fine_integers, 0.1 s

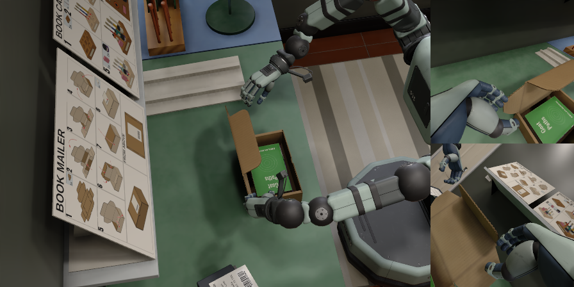R 589 -123 237, 46 27 -85, 78 33 53, 33, tips 12 16 105, 18 62 105, 4 62 105, -10 63 102. L 644 183 231, -34 -65 -68, -94 15 32, 33, tips 13 -17 104, 18 -62 105, 3 -63 105, -11 -63 102. Base. Camera 833 936 1653, -6 -55 -83, -98 21 -7
58879,-12312,23747,15273,23437,7216,3303,1247,1645,10451,1753,6197,10537,374,6219,10546,-1013,6316,10225,64362,18336,23054,16343,-16737,3220,3278,1274,-1688,10443,1789,-6195,10513,346,-6256,10548,-1056,-6322,10218,0,0,0

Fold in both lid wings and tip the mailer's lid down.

59878,-13760,23810,16564,24483,6602,3324,1251,1695,10446,1756,6174,10534,368,6225,10501,-1036,6377,10193,64379,18275,23042,16348,-16740,3207,3299,1277,-1657,10447,1817,-6247,10526,347,-6217,10526,-1059,-6312,10214,6,-18,-2
